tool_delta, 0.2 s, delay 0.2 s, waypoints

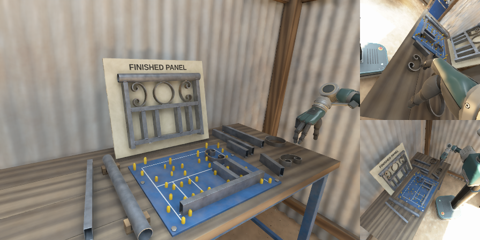R 563 316 785, -1 100 0, -91 -1 -41, 96, tips 15 -12 123, 24 106 124, 6 106 126, -10 41 66, -22 39 59. Base. Camera 400, 1 30 95, 100 -3 0

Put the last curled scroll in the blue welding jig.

R501504499500500500500t500500500i500500500m500500500r500500500l500500500 B553577498
